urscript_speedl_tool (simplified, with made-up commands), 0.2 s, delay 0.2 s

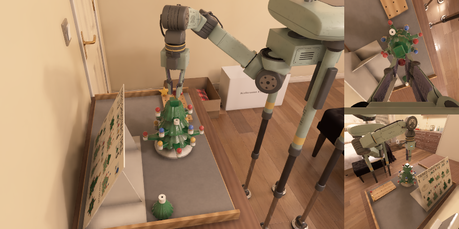R 10 466 785, 0 100 0, 96 0 -28, 17. Base. Camera 756, 0 59 81, 100 0 0

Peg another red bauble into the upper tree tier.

speedl(in_tool([-0.073, 0.030, 0.096, -0.01, -0.04, -0.06]), a=5)
rq_move(230)
set_base([0.000, 0.000, 0.00])
